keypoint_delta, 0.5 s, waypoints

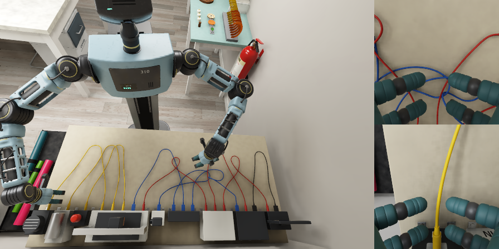R -518 956 61, 1 100 1, 100 -1 0, 18, tips 19 -17 109, 19 17 109, -19 17 109, -19 -17 109. L 204 883 241, 0 100 0, 94 0 34, 22, tips 19 19 109, 19 -19 109, -19 -19 109, -19 19 109. Base. Camera 984, 11 88 46, 99 -13 0

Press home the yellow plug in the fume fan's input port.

R501507501505499500493500500t500505500i500495500m500495500r500505500 L501500501495500497503500501t500499500i500500500m500500500r500500500
